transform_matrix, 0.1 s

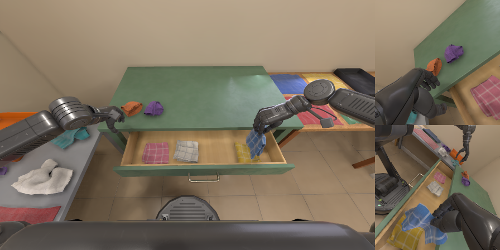R 389 -317 952, 0 0 -100, 0 100 0, 0, tips 17 38 126, 22 53 126, 4 52 127, -12 47 122, -28 49 109. L 418 301 958, 0 0 -100, -100 1 0, 46, tips 15 -16 124, 21 -78 126, 4 -77 125, -12 -78 122, -28 -80 109. Base. Head 0 52. Camera 73 0 1417, 60 0 -80, 0 -100 0
right matrix: -1.000 -0.005 -0.001 0.389 -0.005 1.000 -0.003 -0.317 0.001 -0.003 -1.000 0.952; gripper: 0.000; thumb: 0.017 0.038 0.126; index: 0.022 0.053 0.126; middle: 0.004 0.052 0.127; ring: -0.012 0.047 0.122; little: -0.028 0.049 0.109
left matrix: -0.005 -1.000 0.004 0.418 -1.000 0.005 0.005 0.301 -0.005 -0.004 -1.000 0.958; gripper: 0.046; thumb: 0.015 -0.016 0.124; index: 0.021 -0.078 0.126; middle: 0.004 -0.077 0.125; ring: -0.012 -0.078 0.122; little: -0.028 -0.080 0.109
base: 0.000 0.000 0.000
head: -0.001 0.907

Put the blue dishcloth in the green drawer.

right matrix: -1.000 -0.005 0.000 0.389 -0.005 1.000 -0.004 -0.319 0.000 -0.004 -1.000 0.940; thumb: 0.019 0.073 0.109; index: 0.019 0.033 0.118; middle: 0.005 0.041 0.121; ring: -0.013 0.048 0.122
left matrix: -0.005 -1.000 0.004 0.418 -1.000 0.005 0.004 0.301 -0.004 -0.004 -1.000 0.958; thumb: 0.015 -0.017 0.124; index: 0.021 -0.077 0.126
